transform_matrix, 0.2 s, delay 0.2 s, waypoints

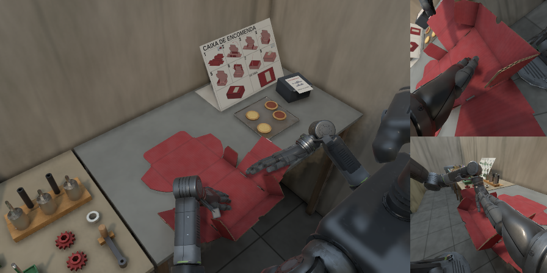R 311 -96 964, -38 56 -74, 66 72 20, 30, tips 56 104 74, 27 143 97, 4 153 102, -17 145 97, -40 123 85. L 417 119 849, 0 20 -98, -10 97 20, 30, tips 55 -104 74, 27 -143 96, 6 -155 100, -17 -145 97, -40 -123 85. Base. Camera -52 499 1838, 55 -44 -71, -62 -78 0
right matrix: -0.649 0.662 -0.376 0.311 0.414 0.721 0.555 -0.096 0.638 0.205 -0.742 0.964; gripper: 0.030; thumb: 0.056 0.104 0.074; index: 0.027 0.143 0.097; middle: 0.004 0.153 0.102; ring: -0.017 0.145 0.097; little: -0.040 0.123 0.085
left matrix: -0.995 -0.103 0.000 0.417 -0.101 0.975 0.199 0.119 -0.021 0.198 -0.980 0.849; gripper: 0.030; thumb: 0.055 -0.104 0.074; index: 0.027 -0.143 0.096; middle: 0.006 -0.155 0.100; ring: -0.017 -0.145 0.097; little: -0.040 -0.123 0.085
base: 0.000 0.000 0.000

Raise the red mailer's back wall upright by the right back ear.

right matrix: -0.571 0.695 -0.438 0.401 0.420 0.705 0.572 -0.112 0.706 0.143 -0.694 0.973; gripper: 0.029; middle: 0.004 0.154 0.101; ring: -0.018 0.145 0.096
left matrix: -0.996 -0.091 -0.018 0.413 -0.092 0.961 0.262 0.123 -0.007 0.263 -0.965 0.840; gripper: 0.015; thumb: 0.056 -0.104 0.074; index: 0.027 -0.143 0.097; middle: 0.010 -0.138 0.116; ring: -0.017 -0.145 0.098
base: 0.000 0.000 -0.001
